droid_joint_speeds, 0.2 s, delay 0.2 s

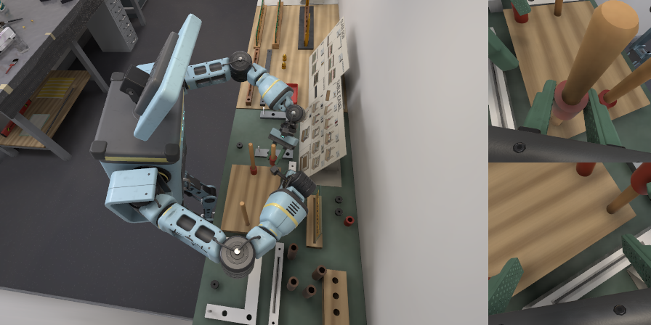R joints 103 42 -95 92 -62 77 -105, 456 -152 134, -29 40 -87, 53 82 20, 109. L joints 107 15 -108 70 -29 71 -95, 451 -29 155, -51 -57 -64, -75 66 0, 31. Torso joints 486. Base. Camera 374 -602 1084, -4 52 -85, 99 -7 -9

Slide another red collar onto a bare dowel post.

[0.02, 0.01, 0.01, 0.02, 0.00, 0.00, 0.01, 0.01, -0.26, -0.12, -0.09, -0.27, -0.04, -0.07, -0.25, 1.00, -0.004, 0.000, 0.000, 0.00]
